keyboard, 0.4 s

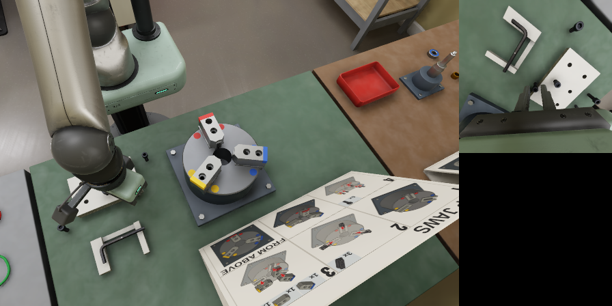R -168 576 175, 0 100 0, -92 0 40, 22. Base. Camera 618, 8 89 44, 100 -9 0

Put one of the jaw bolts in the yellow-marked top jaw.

> x22
